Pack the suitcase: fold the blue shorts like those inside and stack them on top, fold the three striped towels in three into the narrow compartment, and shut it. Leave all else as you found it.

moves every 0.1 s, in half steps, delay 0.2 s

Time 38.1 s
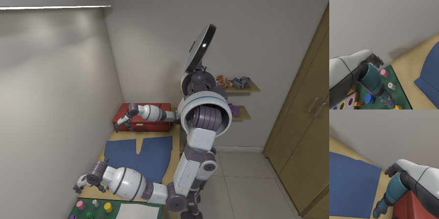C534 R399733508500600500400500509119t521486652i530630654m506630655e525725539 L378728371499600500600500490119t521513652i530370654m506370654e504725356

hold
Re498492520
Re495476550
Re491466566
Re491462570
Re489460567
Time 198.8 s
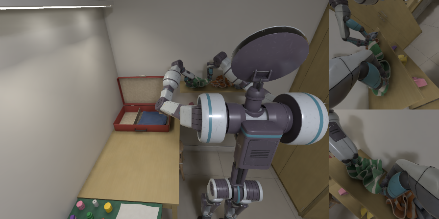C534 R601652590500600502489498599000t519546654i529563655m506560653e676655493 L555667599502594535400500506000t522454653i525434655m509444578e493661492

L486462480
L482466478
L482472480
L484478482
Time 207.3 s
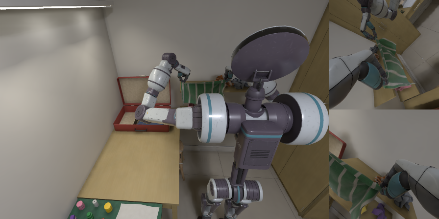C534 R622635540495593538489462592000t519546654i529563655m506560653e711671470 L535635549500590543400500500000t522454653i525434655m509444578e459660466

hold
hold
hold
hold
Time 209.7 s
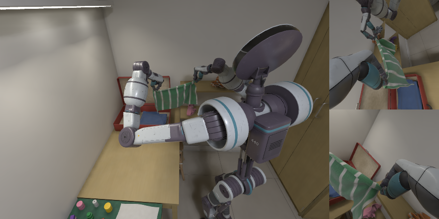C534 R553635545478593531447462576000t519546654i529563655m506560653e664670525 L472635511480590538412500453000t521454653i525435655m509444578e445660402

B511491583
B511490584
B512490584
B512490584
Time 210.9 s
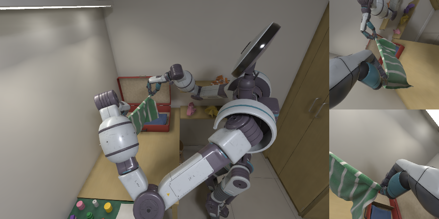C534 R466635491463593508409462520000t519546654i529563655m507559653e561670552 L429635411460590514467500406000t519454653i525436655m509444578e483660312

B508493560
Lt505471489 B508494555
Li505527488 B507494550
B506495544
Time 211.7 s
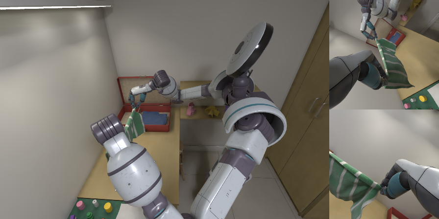C534 R445635453462593497408462492000t520546654i529563655m507559652e518670540 L435635366457590502497500400000t519454654i525437655m509444578e515660288

B501498512
hold
hold
hold
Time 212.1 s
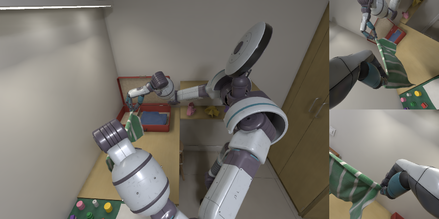C534 R444635448463593495408462488000t520546654i529563655m507559652e513671538 L437635361457590500501500400000t519453654i526436655m509444578e520660286

hold
hold
hold
hold
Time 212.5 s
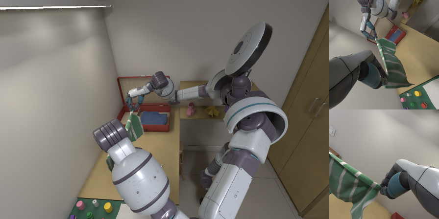C534 R444635448463593495408462488000t520546654i529563655m507559652e514671538 L437635361457590500501500400000t519453654i526436655m509444578e520660286

hold
hold
hold
hold
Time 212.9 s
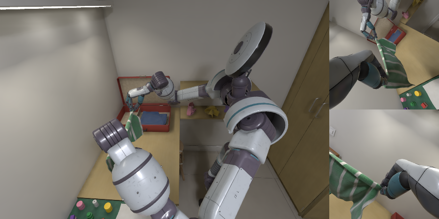C534 R444635448463593495408462488000t520546654i529563655m507559652e513671538 L437635361457590500501500400000t519453654i526436655m509444578e520660286

hold
hold
hold
hold
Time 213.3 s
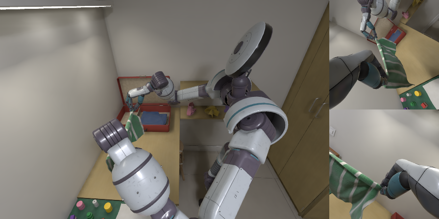C534 R444635448463593495408462488000t520546654i529563655m507559652e513671538 L437635361457590500501500400000t519453654i526436655m509444578e520660286

hold
hold
hold
hold
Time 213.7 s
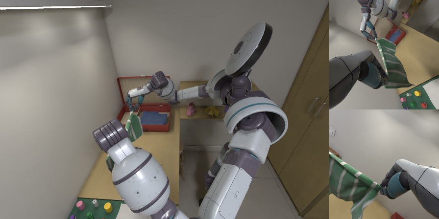C534 R444635448463593495408462488000t520546654i529563655m507559652e513671538 L437635361457590500501500400000t519453654i526436655m509444578e520660286

hold
hold
hold
hold
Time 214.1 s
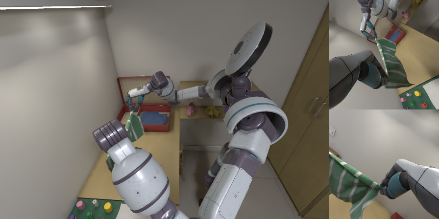C534 R444635448463593495408462488000t520546654i529563655m507559652e513671538 L437635361457590500501500400000t519453654i526436655m509444578e520660286

hold
hold
hold
hold
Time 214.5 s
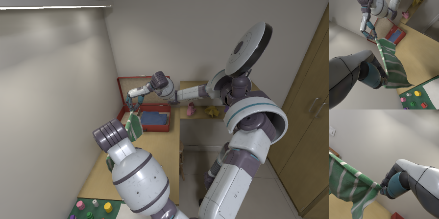C534 R444635448463593495408462488000t520546654i529563655m507559652e513671538 L437635361457590500501500400000t519453654i526436655m509444578e520660286

hold
hold
hold
hold
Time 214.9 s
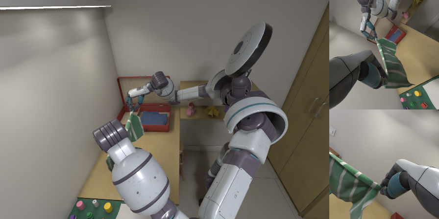C534 R444635448463593495408462488000t520546654i529563655m507559652e513671538 L437635361457590500501500400000t519453654i526436655m509444578e520660286

hold
hold
R498506510 L496506507
R493518521500500498500 L492516517500500498500
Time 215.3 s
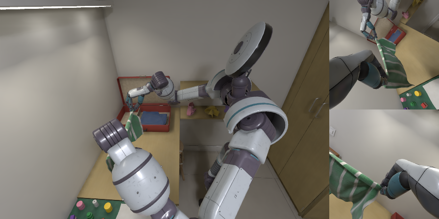C534 R444635448463593495408462488000t520546654i529563655m507559652e513671538 L437635361457590500501500400000t519453654i526436655m509444578e520660286

R488532534501500496500 L488532526499500496500
R484544544501500494500 L482544533499500496500
R481552549502500492500 L480550536499500496500
R480554551500500492500 L479554538499500494500
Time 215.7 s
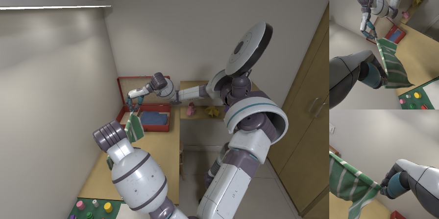C534 R442642455465594496407465488000t520546654i529563655m507559652e519673543 L434642366460592500501500400000t519453654i526436655m509444578e518663289

R480554553499500494500 L477554538501500494500
R480556553501502494500t505530488 L479556538501502494500
R482556553502502492500 L480556536499502494500
R481554555502500492500 L478556536499500496500
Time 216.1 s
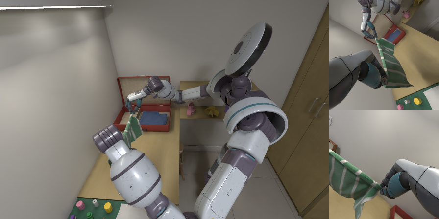C534 R437654465470595496405470489000t520546654i529563655m507559652e529678550 L430654375464593500500501400000t519452654i526436655m509444578e516668295

R479556557502500492500 L478554536499500496500
R479556557502500492500 L478556536499500494500
R480556555501500494500 L478556536499500494500
R479556557501502494500 L478556534499500496500
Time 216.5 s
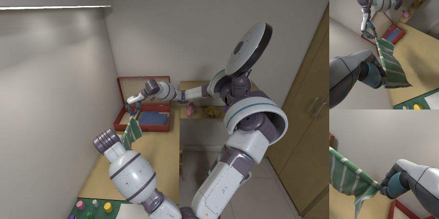C534 R434666476476597497404476488000t520546654i529563655m507559652e537680555 L425666384469595501500501400000t519451653i526435655m509444578e513673302

R482550553501502494500 L481550531499500496500
R486542546503500495500 L483544523499500496500
R489530539503500497500e518492518 L486532515498500498500
R491522529503500497500 L490524508
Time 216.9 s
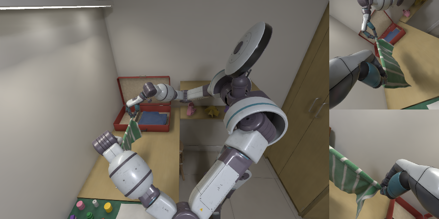C534 R430677486481598497403481489000t520546654i529563655m507559652e543681559 L421677392473596501499501400000t519449653i525434656m509444578e510677308

R496512518 L494512499498500500500t506474489
hold
hold
R500498510
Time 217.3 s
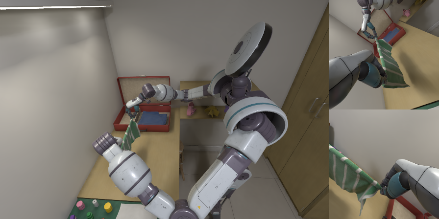C534 R429680489482598498402482488000t520546654i529563655m507559652e544681560 L420680394474597501499501400000t519449653i525433656m509444578e510678310

hold
L498500491
hold
hold
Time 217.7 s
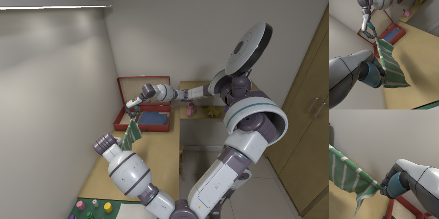C534 R429680489482598498402482488000t520546654i529563655m507559652e544680560 L420680394474597501499501400000t519449653i525433656m509444578e510678310

hold
R500498508
hold
hold
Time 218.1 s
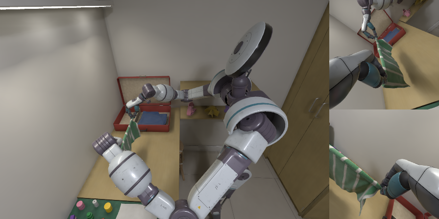C534 R429680489482598498402482488000t520546654i529563655m507559652e544680560 L420680394474597501499501400000t519449653i525433656m509444578e510678310

hold
hold
hold
hold
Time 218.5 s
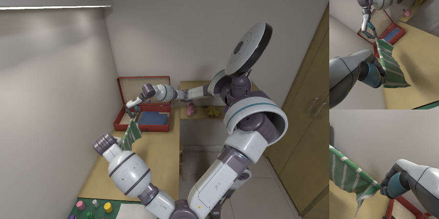C534 R429680489482598498402482488000t520546654i529563655m507559652e544680560 L420680394474597501499501400000t519449653i525433656m509444578e510678310

hold
hold
hold
hold
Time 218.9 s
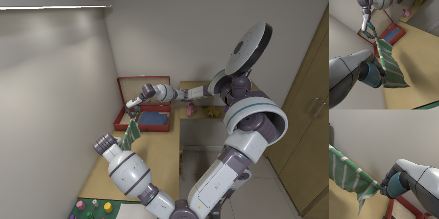C534 R429680489482598498402482488000t520546654i529563655m507559652e544680560 L420680394474597501499501400000t519449653i525433656m509444578e510678310

hold
hold
hold
hold
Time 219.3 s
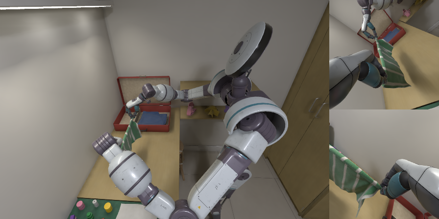C534 R429680489482598498402482488000t520546654i529563655m507559652e544680560 L420680394474597501499501400000t519449653i525433656m509444578e510678310

hold
hold
hold
hold
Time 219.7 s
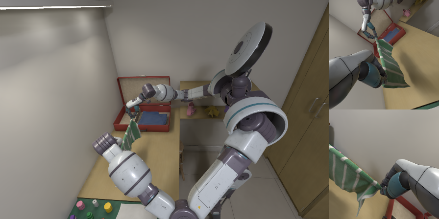C534 R429680489482598498402482488000t520546654i529563655m507559652e544680560 L420680394474597501499501400000t519449653i525433656m509444578e510678310

hold
hold
Re501508496
Re501528478
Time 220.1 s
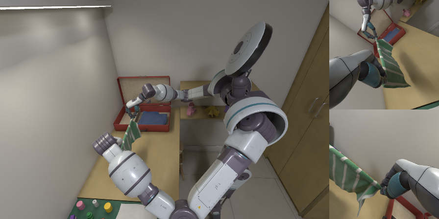C534 R429680489482598498402482488000t520546654i529563655m507559652e544680560 L420680394474597501499501400000t519449653i525433656m509444578e510678310

Re500542463
R499498506e497546456
Re496548452
Re496546452
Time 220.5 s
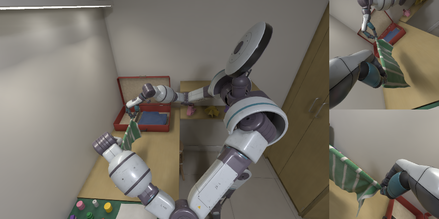C534 R429680489482598497402482489000t520546654i529563655m507559652e544689553 L420680394474597502499501400000t519449653i525433656m509444578e510678310

Re497528469
hold
hold
hold
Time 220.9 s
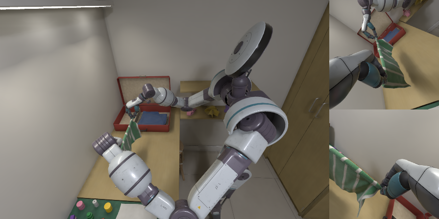C534 R429680489482598497402482488000t520546654i529563655m507559652e543695546 L420680394474597501499501400000t519449653i525433656m509444578e510678310

R500498508
hold
hold
hold
hold
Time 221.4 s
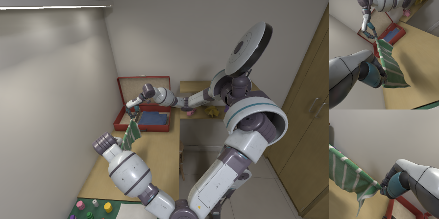C534 R429680489482598498402482489000t520546654i529563655m507559652e543695546 L420680394474597501499501400000t519449653i525433656m509444578e510678310

hold
hold
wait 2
R488500510 L485502493
R471504510 L470504497496498499500
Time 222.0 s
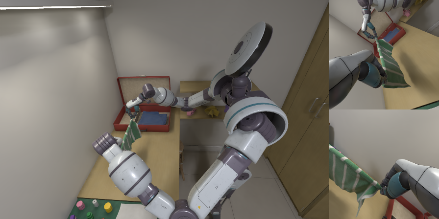C534 R429680489482598498402482489000t520546654i529563655m507559652e543695546 L420680394474597501499501400000t519449653i525433656m509444578e510678310

R457508511500502500500 L454508502497498497500
R446512512 L444514504
R438518511 L437518506498500498500
R436522510502502500500 L437522508498500498500
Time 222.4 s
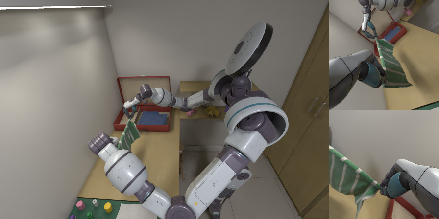C534 R422682490482598497402482489000t520546654i529563655m507559652e541695544 L413681396475597501499501400000t519449653i525433656m509444578e507677314

R439528509 L439526509498500498500
R442534510 L441534507499500496500
R449542507502502502500 L447542507499500496500
R460552505 L457550507497498495500
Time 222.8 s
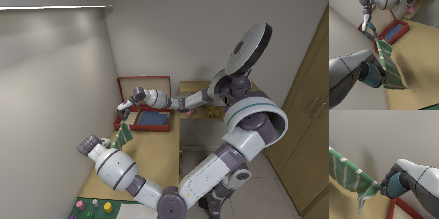C534 R409687491483599498402483490000t520546654i529563655m507559652e534693539 L400687399479598501499501400000t519449653i525434656m509444578e500674323

R477560503502502502500 L477560503
R493566503 L494564499498500500500
R506568499 L505568495
R513564499 L512566494
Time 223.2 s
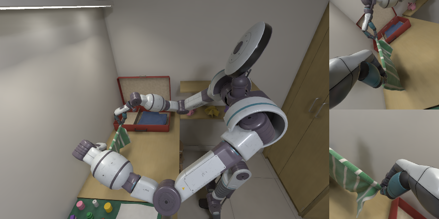C534 R401699492483598498402483492000t520546654i529563655m507559652e533695536 L393699400483598500499500400000t519449653i525434656m509444578e496674330

R518564500500500498500 L517564496500500500500
R525564499 L522564495500500498500
R533560499501500496500 L532560493499500496500
R542556497501500496500 L541554493499500496500
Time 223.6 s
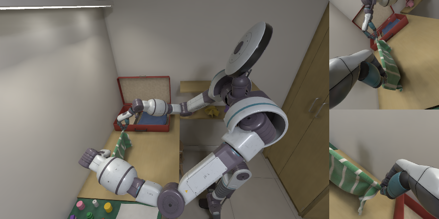C534 R405715491483599498402483492000t520546654i529563655m507559652e541702535 L397715400484599500499500400000t519449653i525434656m509444578e501682330

R548546496501500496500 L547548490499500496500
R552544495501500494500 L554544489499500496500
R554542496501500494500 L555540492501500494500
R556542496501500494500 L555540492501500494500
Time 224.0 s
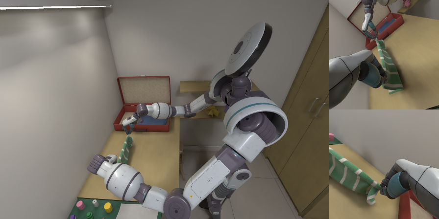C534 R414725490486599499401486492000t520546654i529563655m507559652e548706536 L405725399486599500499500400000t519449653i525434656m509444578e506687327

R558538497501500494500 L556540490499500496500
R558536497501500494500 L558538490499500496500
R558538497 L558536490
R558538497 L558536490
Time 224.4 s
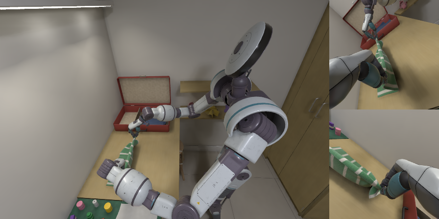C534 R428734489490600499401490492000t520546654i529563655m507559652e560711539 L419735398490599500499500400000t519449653i525434656m509444578e517695320

R559536495 L559536491
R561534495 L562534489
R562532496 L562534489
R562530496 L562532489i505531486
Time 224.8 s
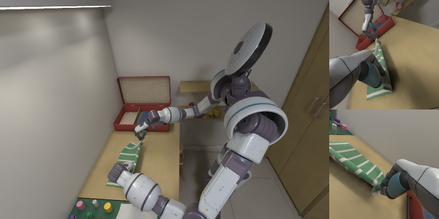C534 R441742488491600499401491492000t520546654i529563655m507559652e573714541 L432742397490600500499500400000t519449653i525434656m509444578e528700314

R562528496 L561528491
R564528496 L563526492
R565526494 L566524490
R565524494 L566522490
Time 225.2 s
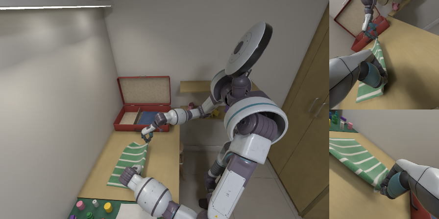C534 R454749487491600499401491492000t520546654i529563655m507559652e586715543 L446749395490600500499500400000t519449653i525434656m509444578e539703307

R566520496 L566520488
R566518496e558492517 L566520490
R561516495 L559516491
R552512495 L551512493
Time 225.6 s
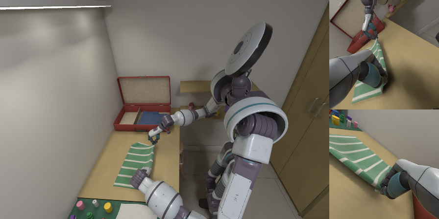C534 R469753485490600499401490492000t520546654i529563655m507559652e599715545 L460753394490600500499500400000t519449653i525434656m509444578e550704301

R539508499 L539506492
R527506498 L528506494
R513504499 L513504495
R504502501
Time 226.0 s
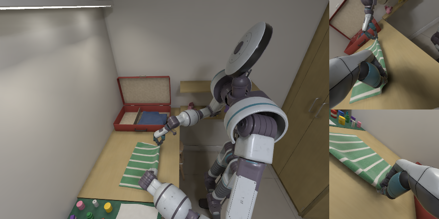C534 R477755485490600499401490492000t520546654i529563655m507559652e606714546 L468755393490600500499500400000t519449653i525434656m509444578e556704297

hold
hold
hold
Rt505529489m500496498
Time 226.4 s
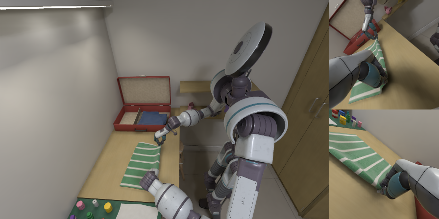C534 R478755484491600499401491492000t520546654i529563655m506559652e608714546 L470755393491600500499500400000t519449653i525434656m509444578e557704296

R502502502t504518493i500491496m499505500 L501500496t504487494i502517493m500501504
Rt502494499i501512500m499521502 Lt503510499i499493499m500501507
R502502502t502479500i501525500m500526502 L501502494t503523501i497477500m500502511
R502500502t502474501i500524500m500527502 Lt504528501i497473499m500500508
R502502500t500479500i500518499m500515500 L501500496t501522501i497477499m500500504
R502502500t500492500i500509499m500509500 L500500498t500510500i499491499m500500503
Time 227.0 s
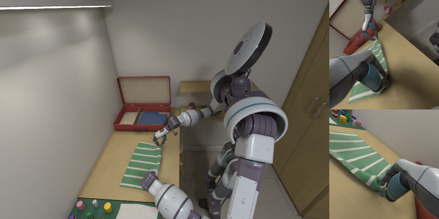C534 R479756485491600500401491492034t521530654i530584655m506585654e608714547 L470756392491600500499500400017t522468653i523415655m509446588e557704296

R502502500m500503500 L502502498m500500503
R502502500t500501500 L502502498i500501500m500500503
R502502500 L502502498t500499500
R502502502 L502502498
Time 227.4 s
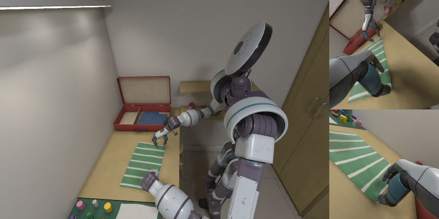C534 R479756485491600500401491492050t521522653i530593654m506593654e609714547 L470756392490600500499500400032t522478653i522406654m509445592e558703295

R502502502 L502502498
R502502500
R502502500 L502502498
R502500500
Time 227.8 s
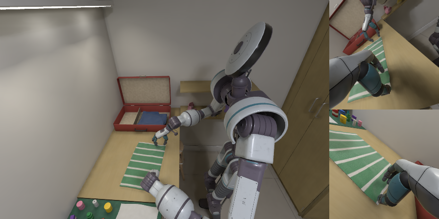C534 R479757485491600500401491492050t522523653i530593654m506593654e609713547 L471756392490600500499500400031t522477653i522406654m509445592e558703295

hold
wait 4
R502500498 L502502500
R504502499
L502500500
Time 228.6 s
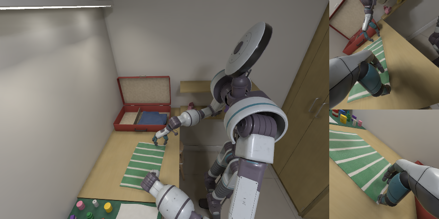C534 R480757485491600500401491492050t522523653i530593654m506593654e610713547 L471757392490600500499500400031t522477653i522406654m509445592e559703295

hold
hold
R500486500 L500488500
R502472502 L502474498
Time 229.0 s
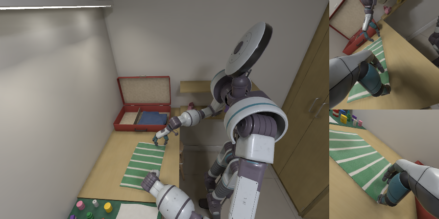C534 R480757485491600500401491492050t522523653i530593654m506593654e610713547 L471757392490600500499500400031t522477653i522406654m509445592e559703295

R502458502 L502460498
R504452501 L504450499
R504442501 L503442497
R506440501 L503438497
